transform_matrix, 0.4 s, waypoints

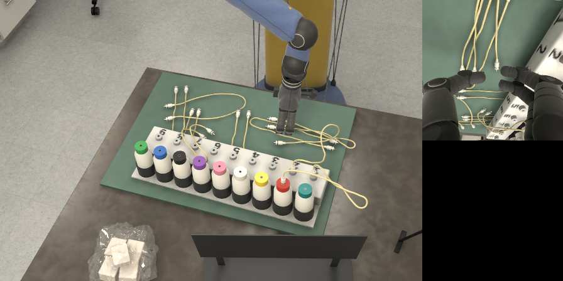R 849 -50 98, 5 -12 -99, 100 0 5, 25, tips 0 -25 159, 15 23 160, -15 23 160. Base. Camera 2120 -38 1548, -63 -13 -77, -10 99 -8
matrix: 0.005 0.999 0.047 0.849 0.993 0.001 -0.117 -0.050 -0.117 0.047 -0.992 0.098; gripper: 0.025; thumb: 0.000 -0.025 0.159; index: 0.015 0.023 0.160; middle: -0.015 0.023 0.160
base: 0.000 0.000 0.000

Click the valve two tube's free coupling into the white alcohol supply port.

matrix: -0.081 0.997 0.000 0.866 0.997 0.081 0.007 -0.069 0.007 0.001 -1.000 0.086
base: 0.000 0.000 0.001
